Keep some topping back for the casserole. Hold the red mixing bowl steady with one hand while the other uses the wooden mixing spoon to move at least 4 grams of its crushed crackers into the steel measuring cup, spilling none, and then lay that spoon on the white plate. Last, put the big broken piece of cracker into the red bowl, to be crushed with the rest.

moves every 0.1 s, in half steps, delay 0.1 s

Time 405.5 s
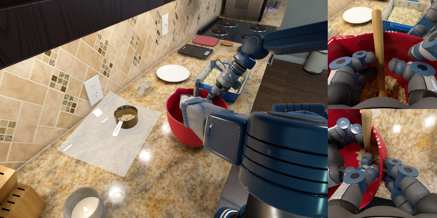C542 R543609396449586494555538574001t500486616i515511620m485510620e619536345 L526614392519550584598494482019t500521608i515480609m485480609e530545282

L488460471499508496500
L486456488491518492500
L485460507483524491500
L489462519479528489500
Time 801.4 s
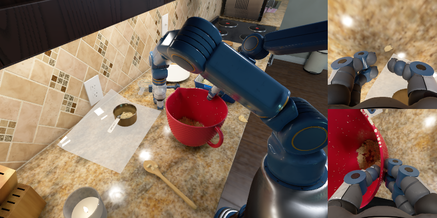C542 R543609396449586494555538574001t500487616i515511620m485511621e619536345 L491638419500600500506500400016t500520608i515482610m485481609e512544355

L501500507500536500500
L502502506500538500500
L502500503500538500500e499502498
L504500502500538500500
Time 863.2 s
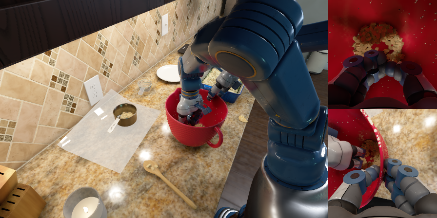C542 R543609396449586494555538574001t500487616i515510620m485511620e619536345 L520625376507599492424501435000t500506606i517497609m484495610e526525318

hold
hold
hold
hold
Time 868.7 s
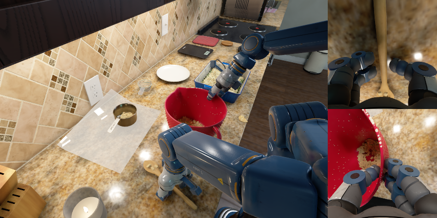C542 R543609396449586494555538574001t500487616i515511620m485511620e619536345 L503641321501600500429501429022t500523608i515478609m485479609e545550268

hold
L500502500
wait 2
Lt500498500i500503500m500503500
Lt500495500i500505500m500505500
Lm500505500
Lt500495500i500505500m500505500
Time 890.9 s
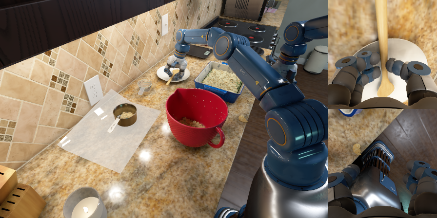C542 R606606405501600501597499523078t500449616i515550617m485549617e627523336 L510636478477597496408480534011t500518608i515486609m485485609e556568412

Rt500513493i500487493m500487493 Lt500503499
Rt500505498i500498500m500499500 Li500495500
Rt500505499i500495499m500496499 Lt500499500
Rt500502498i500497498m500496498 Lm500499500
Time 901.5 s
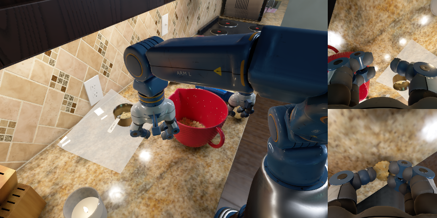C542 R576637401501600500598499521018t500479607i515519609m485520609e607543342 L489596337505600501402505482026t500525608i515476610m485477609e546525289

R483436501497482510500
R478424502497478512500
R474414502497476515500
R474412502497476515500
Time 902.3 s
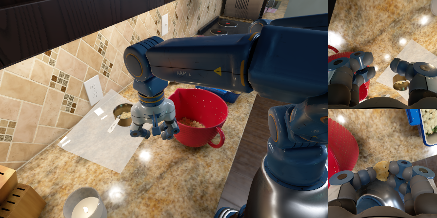C542 R565602401483598493584518552018t500479607i515519609m485520609e617534342 L489596337505600501402505482026t500525608i515476610m485477609e546525289

R433458466495478514500
R424482455497480512500
R422494452497482510500
R421498450497482510500
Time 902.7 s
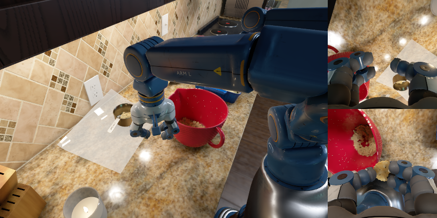C542 R550595393475596487571527565018t500479607i515519609m485520609e614536341 L489596337505600501402505482026t500525608i515476610m485477609e546525289

R422500449497484510500
R423502451497484510500
R430518456497486510500
R441540463498488507500
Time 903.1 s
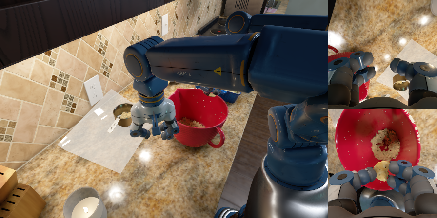C542 R533595382470594482560533572018t500479607i515519609m485520609e607541339 L489596337505600501402505482026t500525608i515476610m485477609e546525289

R463560478498492504500t500504498i500498499m500498499
R481572489
R494578495
R496580495
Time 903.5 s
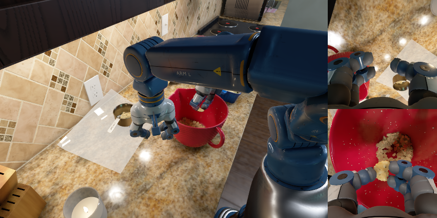C542 R526609378469593479556536575018t500479607i515519610m485520609e601547339 L489596337505600501402505482026t500525608i515476610m485477609e546525289

R496578498
R495572496
R494556495
R491542495
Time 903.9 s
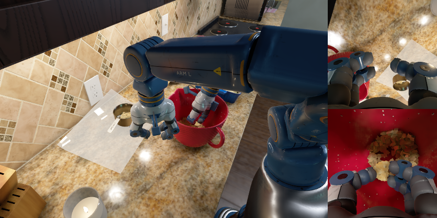C542 R525626377469593479556536575018t500479607i515520610m485520610e599553341 L489596337505600501402505482026t500525608i515476610m485477609e546525289

R489532493
R491524495
R495514496
hold
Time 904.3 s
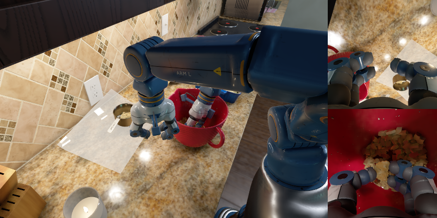C542 R523632375469593479556536575018t500479607i515520610m485520610e597557341 L489596337505600501402505482026t500525608i515476610m485477609e546525289

hold
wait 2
Re510500510
hold
R500504500e511504511
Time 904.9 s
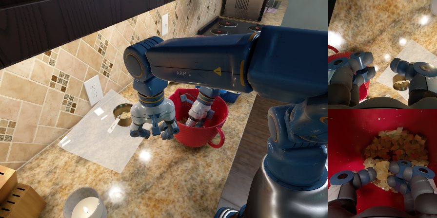C542 R523632375469593479556535575018t500479607i515520610m485520610e598557342 L489596337505600501402505482026t500525608i515476610m485477609e546525289

R500512497
R502514499
R499508498
hold
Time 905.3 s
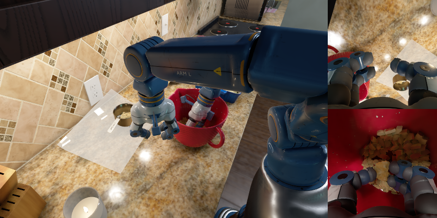C542 R523634375469593479556536575018t500479607i515520610m485520610e599558344 L489596337505600501402505482026t500525608i515476610m485477609e546525289

R500500500t500502499m500497499
hold
hold
Rt500501499i500499499m500499499
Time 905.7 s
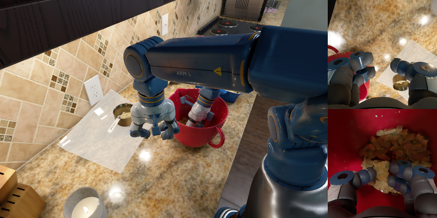C542 R523635375469593479556536575018t500479608i515519610m485520610e599559344 L489596337505600501402505482026t500525608i515476610m485477609e546525289

Rt500498499i500502499m500502499
Rt500495500i500505500m500505500
Ri500506500
hold
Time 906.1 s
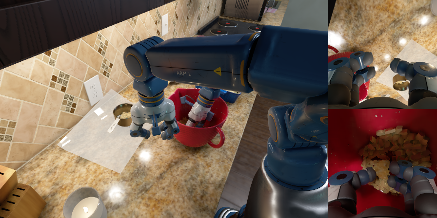C542 R523635375469593479556536575021t500477607i515521609m485521609e599559344 L489596337505600501402505482026t500525608i515476610m485477609e546525289

hold
Ri500501500
hold
hold
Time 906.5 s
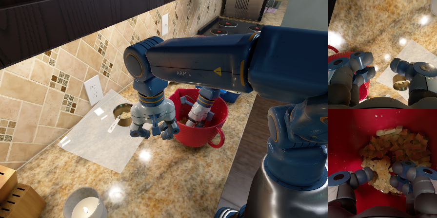C542 R523635375469593479556536575028t500474608i515525609m485524610e599559344 L489596337505600501402505482026t500525608i515476610m485477609e546525289

hold
R504486502
R511466507
R515442509
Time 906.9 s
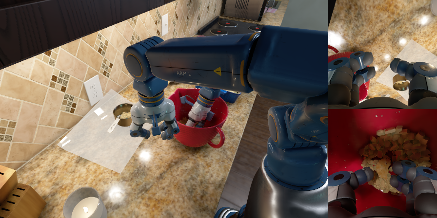C542 R523634375469593479556536575028t500474608i515525609m485524610e599558344 L489596337505600501402505482026t500525608i515476610m485477609e546525289

R512422509
R508408507
R508402504
R511400504
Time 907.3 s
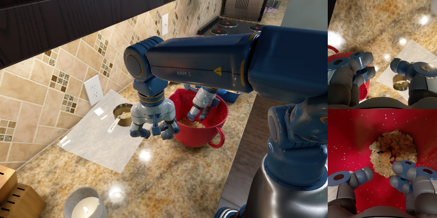C542 R525618377469593479556536575028t500474608i515525609m485525610e602550343 L489596337505600501402505482026t500525608i515476610m485477609e546525289

R516402508
R539422518500504497500
R568448528504508495500
R588472535504508492500
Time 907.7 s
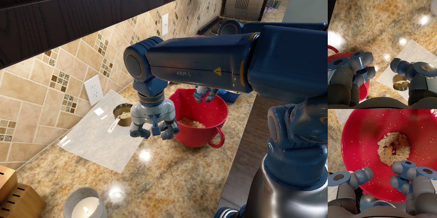C542 R530597379469593480557535574028t500474608i515525609m485525610e607543341 L489596337505600501402505482026t500525608i515476610m485477609e546525289

R597488536504508492500
R599496537504510492500
R597496536504510492500
R597496536504510489500
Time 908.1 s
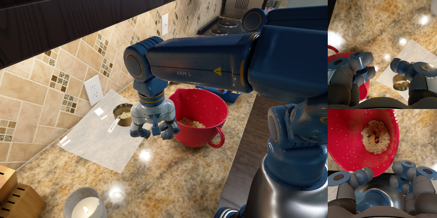C542 R551594387473595485564529571028t500474608i515525609m485525610e619532340 L489596337505600501402505482026t500525608i515476610m485477609e546525289

R598496538504510489500
R598496538504510492500
R598496538504510492500
R594496536504510489500
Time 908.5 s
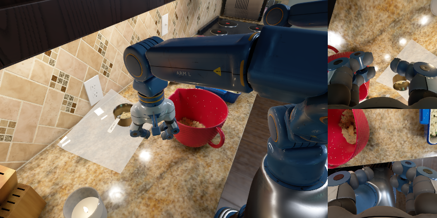C542 R572593395479597490571522566028t500474608i515525609m485525610e630526340 L489596337505600501402505482026t500525608i515476610m485477609e546525289

R590496534504510492500
R575496528502508493500
R553498519502506493500
R529498511
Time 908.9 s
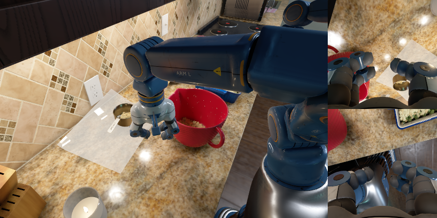C542 R592592403484598494577517562028t500474608i515525609m485525610e638523340 L489596337505600501402505482026t500525608i515476610m485477609e546525289

R508498504
hold
hold
hold
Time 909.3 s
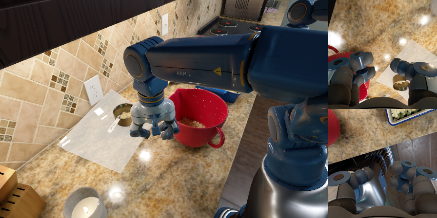C542 R595592404486599495578515561028t500474608i515525609m485525610e639522340 L489596337505600501402505482026t500525608i515476610m485477609e546525289

hold
hold
hold
hold
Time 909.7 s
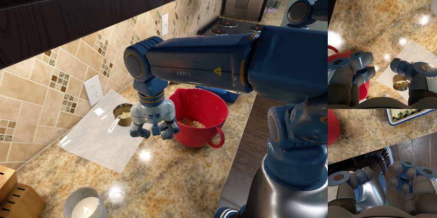C542 R595592404486599495578514561028t500474608i515525609m485525610e639522340 L489596337505600501402505482026t500525608i515476610m485477609e546525289

hold
hold
hold
hold
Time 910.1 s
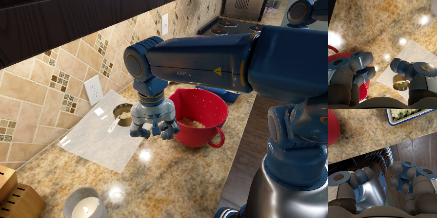C542 R595592404486599495578514561028t500474608i515525609m485525610e639522340 L489596337505600501402505482026t500525608i515476610m485477609e546525289

done
